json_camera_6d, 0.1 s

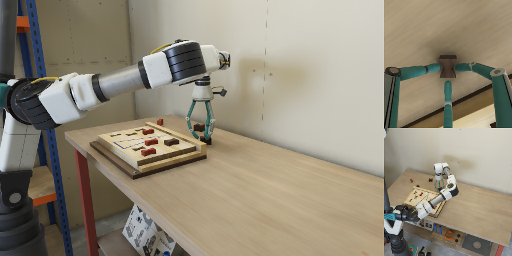R 45 31 1152, 2 96 26, -43 25 -87, 34, tips 0 -25 199, 20 11 199, -20 12 199. Base. Camera 1215, -2 -97 -26
{"arm": {"position": [0.045, 0.031, 1.152], "rotation": [0.904, 0.092, -0.417, -0.426, 0.248, -0.870], "gripper": 0.034, "thumb": [0.000, -0.025, 0.199], "index": [0.020, 0.011, 0.199], "middle": [-0.020, 0.012, 0.199]}, "base": [0.000, 0.000, 0.000]}

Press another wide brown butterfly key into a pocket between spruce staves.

{"arm": {"position": [0.045, 0.038, 1.154], "rotation": [0.904, 0.093, -0.417, -0.427, 0.250, -0.869], "gripper": 0.027, "thumb": [0.000, -0.021, 0.199], "index": [0.016, 0.009, 0.199], "middle": [-0.016, 0.010, 0.199]}, "base": [0.000, 0.000, 0.000]}
